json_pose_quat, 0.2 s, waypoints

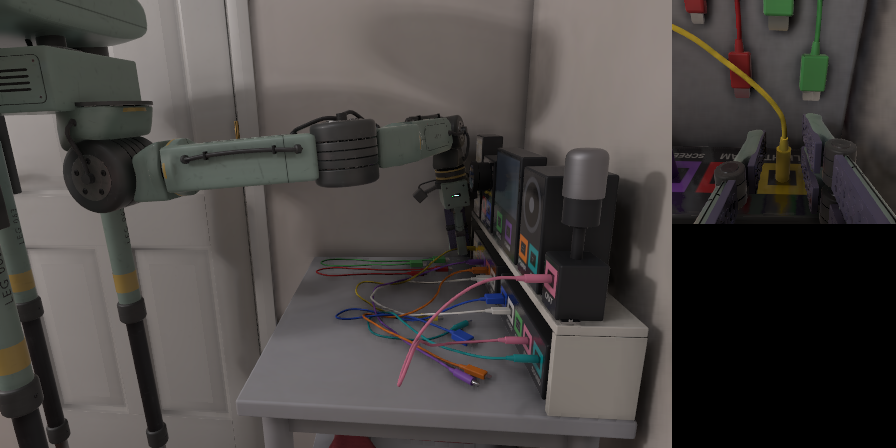R 801 315 50, 16 1 -99, -2 100 0, 27. Base. Camera 659 -620 350, -14 96 -26, 99 13 -4
{"arm": {"position": [0.801, 0.315, 0.050], "rotation": [0.081, -0.012, 0.997, 0.002], "gripper": 0.027}, "base": [0.000, 0.000, 0.000]}

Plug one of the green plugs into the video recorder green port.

{"arm": {"position": [0.792, 0.313, 0.062], "rotation": [0.080, -0.011, 0.997, 0.002]}}
